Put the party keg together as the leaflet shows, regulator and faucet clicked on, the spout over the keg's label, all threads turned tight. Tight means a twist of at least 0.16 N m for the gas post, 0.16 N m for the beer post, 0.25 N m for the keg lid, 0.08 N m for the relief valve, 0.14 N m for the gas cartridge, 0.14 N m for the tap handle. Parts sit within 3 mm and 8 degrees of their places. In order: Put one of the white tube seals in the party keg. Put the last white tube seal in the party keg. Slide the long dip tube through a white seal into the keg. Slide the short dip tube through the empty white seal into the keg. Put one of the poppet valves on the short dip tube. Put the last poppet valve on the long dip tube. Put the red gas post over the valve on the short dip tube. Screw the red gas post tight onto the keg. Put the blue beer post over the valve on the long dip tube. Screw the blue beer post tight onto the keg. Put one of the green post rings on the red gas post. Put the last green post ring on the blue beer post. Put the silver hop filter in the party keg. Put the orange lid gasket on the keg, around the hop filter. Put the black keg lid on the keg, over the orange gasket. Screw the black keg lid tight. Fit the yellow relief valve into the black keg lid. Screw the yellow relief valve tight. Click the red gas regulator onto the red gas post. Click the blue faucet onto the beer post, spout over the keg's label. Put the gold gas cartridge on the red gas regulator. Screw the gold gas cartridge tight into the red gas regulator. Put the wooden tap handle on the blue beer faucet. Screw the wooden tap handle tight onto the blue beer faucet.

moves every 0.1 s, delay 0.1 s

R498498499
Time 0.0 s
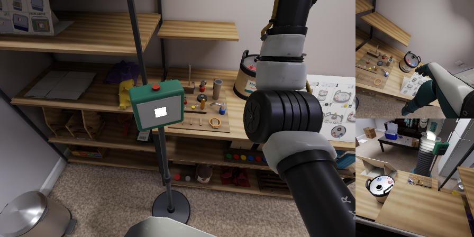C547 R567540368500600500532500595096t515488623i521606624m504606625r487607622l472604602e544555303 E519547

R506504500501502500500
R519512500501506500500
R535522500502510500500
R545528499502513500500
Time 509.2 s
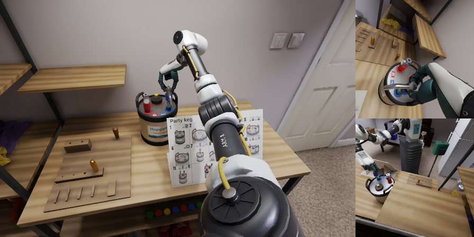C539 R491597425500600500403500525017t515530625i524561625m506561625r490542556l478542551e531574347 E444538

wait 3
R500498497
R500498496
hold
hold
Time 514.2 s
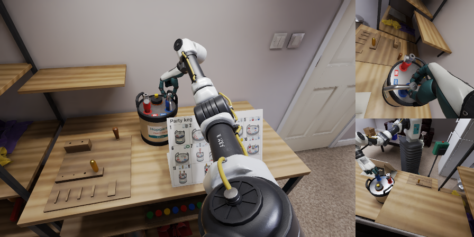C539 R491605425498600492404500528016t515530624i524560625m506561625r490543556l478542551e527574348 E444538

R500507497m499487495
R500509498
hold
hold
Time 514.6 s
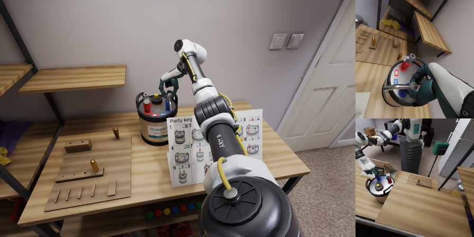C539 R491605426497600493404499528015t515530624i523560625m506561625r490543556l478542551e527574348 E444538

hold
R500510498
R500512498t503529489i498486495m499485494
R500514498
R500515498
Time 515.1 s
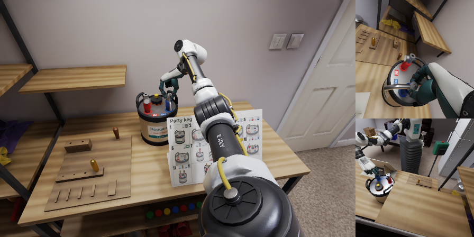C538 R491606426497600493404499528015t515531624i523560625m505561625r490543556l478542551e527574349 E444538

hold
hold
R500513498
R500515498
R500516498
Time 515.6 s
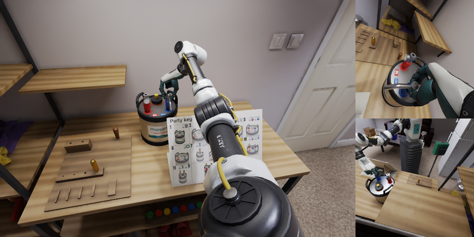C538 R491606426497600493404499528014t515531624i523560625m504561625r490543556l478542551e528575349 E444538

R500516499
R500515499t503527489m501486494
hold
hold
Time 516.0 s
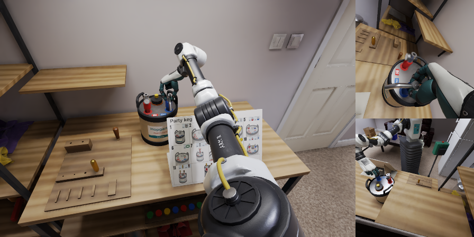C538 R491608426497600493404499528014t516531624i523560625m504560625r490543556l478542551e528575349 E444538

R500510498
R500506498t502529489
R500503497t502529488i498485495
R500500497
R500497497t502528489i497486495
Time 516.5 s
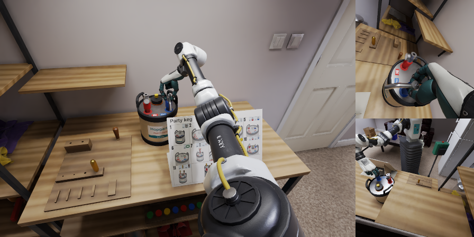C539 R491608425497600493404499528014t516531624i524560625m505561625r490543556l478542551e528575348 E444538

R500494496t502526490i497487495m500486494
R500494496t501523492i497488496m500487495
Rt501522492i497489496m501488495
Rt501520493i497490496m501490495
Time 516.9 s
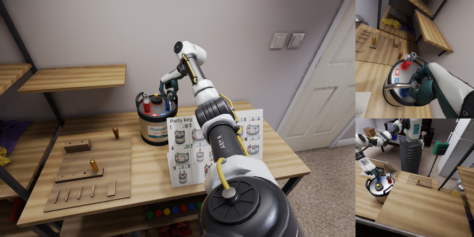C539 R491607424498600492404500528014t516531624i525560625m505561625r490543556l478542551e529575347 E444538

Rt501518494i498491497m501491496
Rt501517495i498492497
R500497496t500516495m500491496
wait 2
Rt501517495
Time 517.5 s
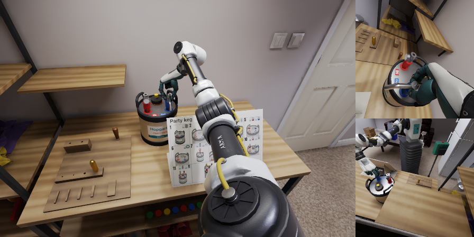C539 R491607424498600492404500528016t516530624i524561625m506561625r490543556l478542551e529576347 E444538

Rt500510498i499495499m500495498
Rt500502500i500499500m500499500
Rt500498500i500502500m500502500
R501498496t500497500i500504500m500504500
Rt500493499i500509499m500509499r500499501l500499501
Ri500508500m500509500r500500503l500500503
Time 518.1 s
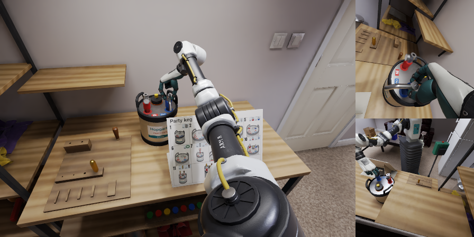C539 R491607424498600492404500528020t516528625i524563625m506563626r490543556l478542551e528575347 E444538

Rt499497500m501506500r500498506l501498505
Rm501501500r500499503l501499503
Rr500498506l501498504
hold
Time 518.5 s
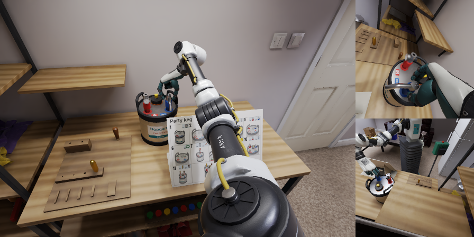C539 R491607424498600492404500528033t516523624i524570625m506571625r490541561l478540556e528575347 E444538

Rr500499505l501499503
Rr500500502
Rl500500501
R500497497
R500488497l500500501
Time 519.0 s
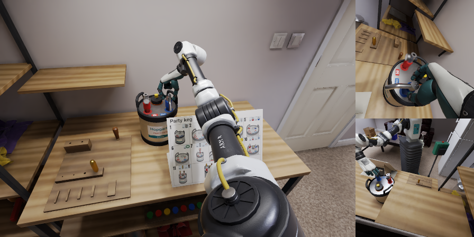C539 R491607424498600492404500528032t515523625i524570625m507570625r490540566l479539559e528575347 E444538

R500477496t500499500i500501500m500501500
R496470490500501500500
R490472481500502500500
R482481471501504499500
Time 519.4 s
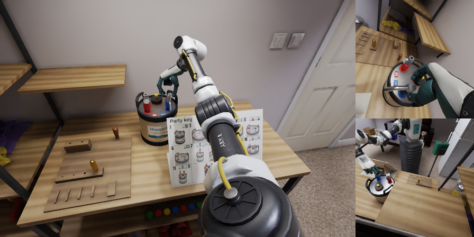C539 R490601423498600492404500528033t515523625i524571625m507571625r490540566l479539560e529574347 E444538

R476492465502505499500
R470501461502506500500
R465508458502507500500
R460513455502507500500
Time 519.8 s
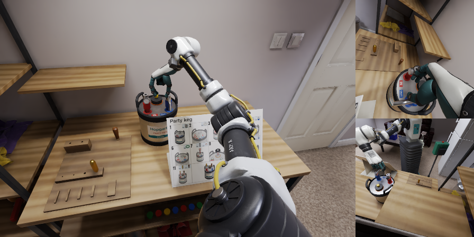C539 R482597412499600494406501534034t515522625i524571625m507571625r490540566l479539560e542578344 E444538

R457518455501507500500
R456521458501507500500
R455524461501507500500
R455525462502506499500
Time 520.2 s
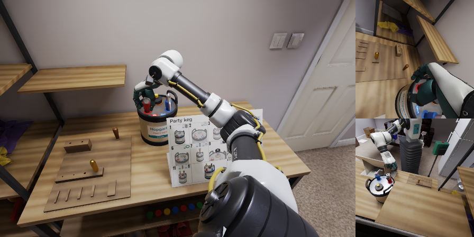C539 R465605394499600497410500544034t515522625i524571625m507571625r490540566l479539560e543590339 E444538

R455525464502505499500
R454526465502505499500
R454527467501504499500
R453528468501503499500
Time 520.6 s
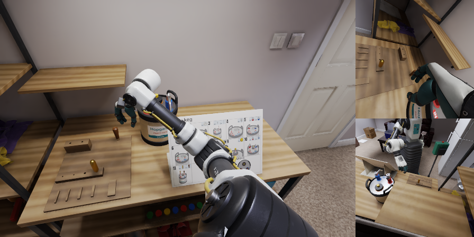C539 R450614383499600499413500549034t515522625i524571625m507571625r490540566l479539560e527607331 E444538

R453529469
R453529471
R453530472
R455530475
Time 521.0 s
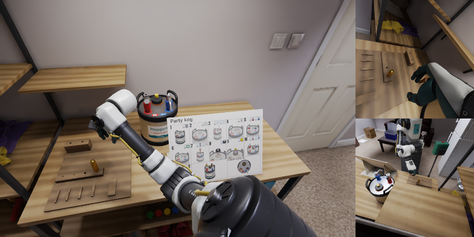C539 R432625371500600499414501552034t515522625i524571625m507571625r490540566l479539560e503619315 E444538

R459531479
R468530484
R481526490
R493520495
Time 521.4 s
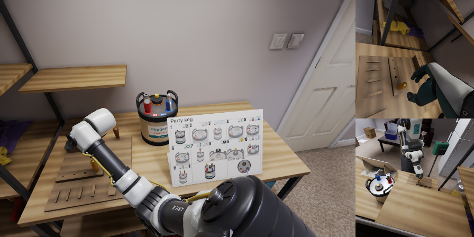C539 R416638363501600499414501552034t515522625i524571625m507571625r490540566l479539560e489622302 E444538

R499511499
R501504499
hold
hold
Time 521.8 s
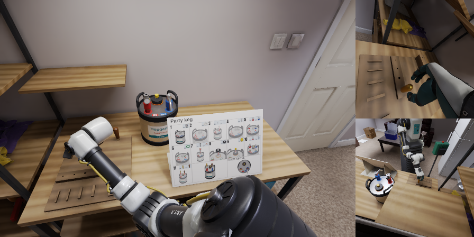C539 R414644362500600500414501552034t515522625i524571625m507571625r490540566l479539560e488623299 E444538

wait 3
R501498500
hold
R500498500
hold
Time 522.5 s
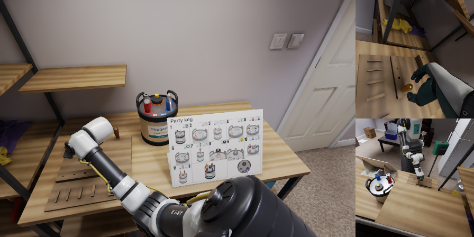C539 R415644363500600500414501552034t515522625i524571625m507571625r490540566l479539560e489623299 E444538

hold
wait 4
R500506499
R500514499
R500519499
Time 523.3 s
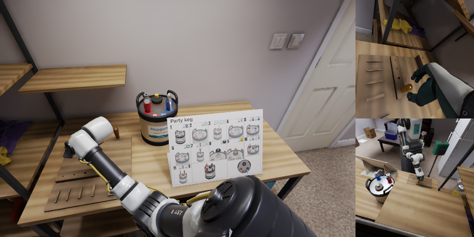C539 R414644363500600500414500552034t515522625i524571625m507571625r490540566l479539560e489623299 E444538

R500517499
R500511498
hold
hold
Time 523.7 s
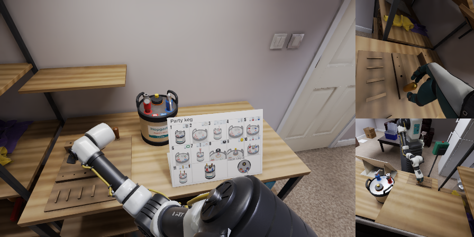C539 R414651363500600499414501552034t515522625i524571625m507571625r490540566l479539560e490624298 E444538

Rt500507500i500494500m500494500
Rt500513500i500488500m500488500
Rt500513500i500488500m500488500
Rt500503499i499498499m500499499
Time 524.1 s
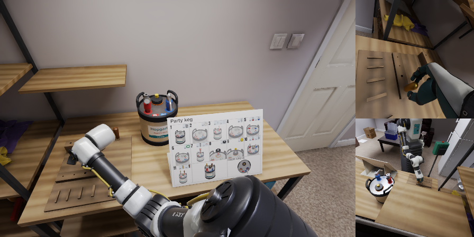C539 R414652363500600500414501552024t515528625i524566626m507566625r490540566l479539560e490624298 E444538

Rt500506498i499498499m499498499r500500498l500501498
Rt501509497m499497498r500500497l501500497
Rt500507498l501501497
Rt500505499r500500497l501501497
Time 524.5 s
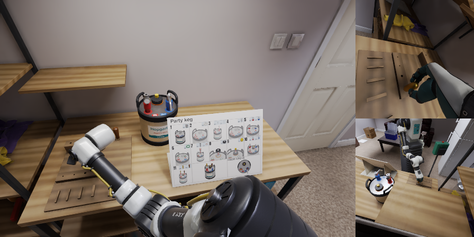C539 R414652363500600500414501552016t515532624i524563625m506563625r490540564l478539558e490624298 E444538

Rt500504499i500497499r500500497
Rl500500498
Rr500501498l500500498
hold
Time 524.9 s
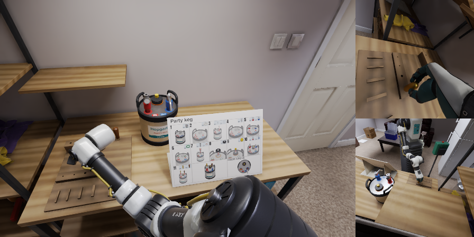C539 R414652363500600500414501552016t515532624i524562625m506563625r490540561l479540555e490624298 E444538

R500492499
R500481499
R503469502
R507463506
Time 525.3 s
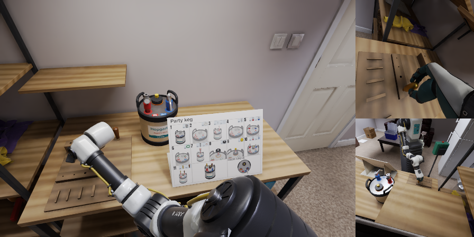C539 R414648363500600500414500552016t515532624i524562625m506563625r490541560l479540554e489623298 E444538

R514460514t500506499r500501499l500501499
R522459523t500507498r500501498
R530458530
R532458533500498500500t500508497i499497499m500496498r500501498l500501499
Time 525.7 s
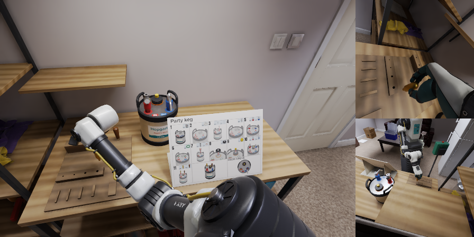C539 R420633370500600500414500552015t515532624i524562625m506563625r490542558l478541553e491620306 E444538

R532459532500496500500t500507498l500501498
R531458532500495500500r500501498
R531459531500494500500
R531458532500492500500
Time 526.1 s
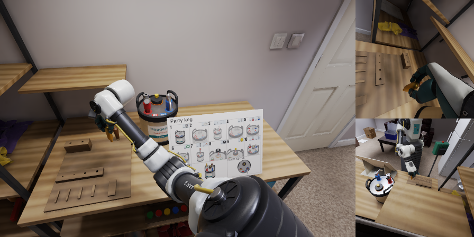C539 R432618382500600500412500547015t515532624i523562625m506563625r490543556l478542551e500612322 E444538

R532458532500491500500
R532457533500491500500
R531457532500491500500
R531457531500490500500m500497499
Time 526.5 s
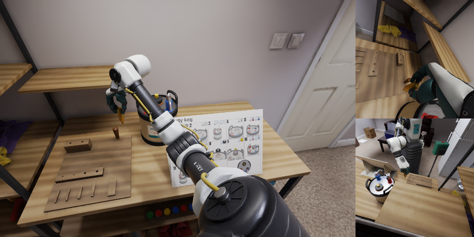C539 R444603395501600500407501537015t515532624i523562625m506563625r490543556l478542551e509599335 E444538

R530457531500490500500m500496499
R530458531500490500500t500507498
R530458531500491500500
R530460531501494500500
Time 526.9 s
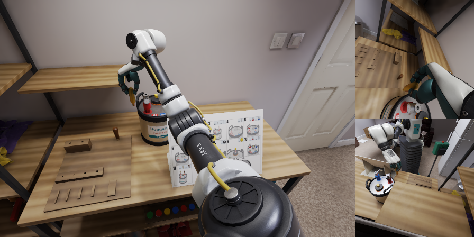C539 R455588408501600499403501524015t515532624i523562625m506563625r490543556l478542551e509583344 E444538

R527468527501496500500
R522478521
R515492513
R507505505
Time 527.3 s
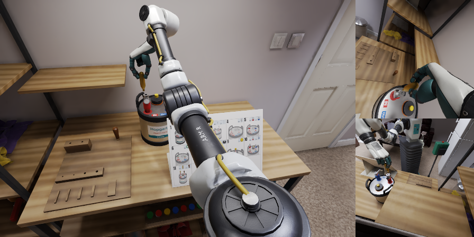C539 R465577419500600499402500519015t515532624i523562625m506563625r490543556l478542551e505565347 E444538

R502510500t500506499
R501507498t499504499i500498500m500497499r500500501l501499501
Rr500499501
Rt500505499r500499502l501499502
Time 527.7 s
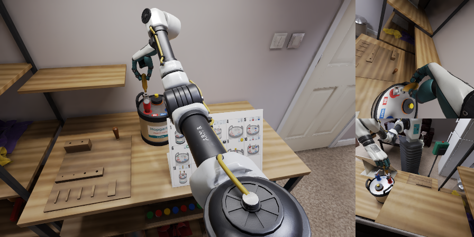C539 R466580420500600500402500519016t514532624i524562625m506563625r490543557l478541551e505565347 E444538

hold
R500498497
hold
hold
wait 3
